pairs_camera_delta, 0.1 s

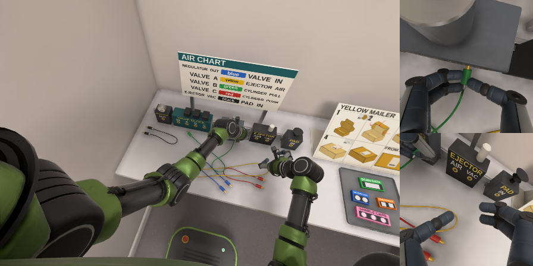R 337 112 863, 17 -18 97, 90 -38 -23, 40, tips 0 -29 130, 12 28 131, -12 28 131. L 188 27 1009, 5 20 98, 99 10 -7, 5, tips 0 10 127, 12 -13 131, -12 -12 129. Base. Camera 904, 0 -54 -84

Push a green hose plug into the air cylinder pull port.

R: position x=+0 y=+0 z=+0 grip=-1 thumb thumb_x=+0 thumb_y=+0 thumb_z=+0 index index_x=+0 index_y=+0 index_z=+0 middle middle_x=+0 middle_y=+0 middle_z=+0 | L: position x=+1 y=-2 z=+2 rotation rx=+0.1 ry=+0.1 rz=+0.0 grip=-5 thumb thumb_x=+0 thumb_y=-18 thumb_z=-15 index index_x=+0 index_y=+19 index_z=-12 middle middle_x=+0 middle_y=+16 middle_z=-9 | base forward=+0 left=+0 turn_left=+0.0
